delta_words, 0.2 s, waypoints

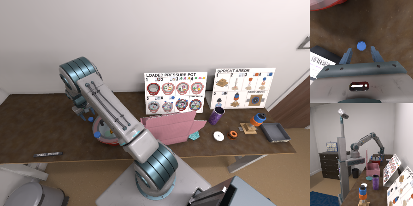R -439 757 511, -1 100 -1, -67 -2 -74, 57. Base. Head -47 50. Camera 821, 1 77 64, 100 -1 0

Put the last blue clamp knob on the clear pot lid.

R left 1 down 28 B500500500
